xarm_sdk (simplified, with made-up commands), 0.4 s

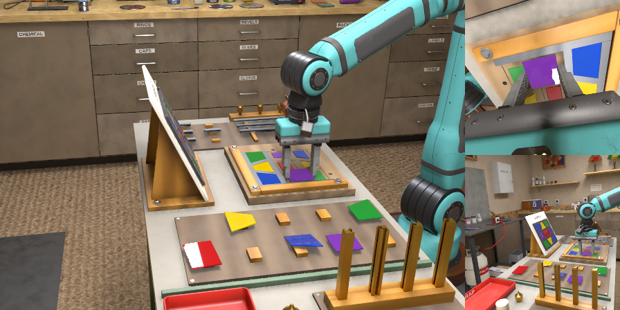R 543 28 19, 0 0 -100, 96 -28 -1, 52. Camera 1216 969 571, -43 -80 -41, -89 46 1
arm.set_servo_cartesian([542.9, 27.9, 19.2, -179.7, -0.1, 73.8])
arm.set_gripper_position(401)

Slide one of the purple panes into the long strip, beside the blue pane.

arm.set_servo_cartesian([542.2, 28.2, 14.1, -180.1, -0.1, 73.8])
arm.set_gripper_position(517)
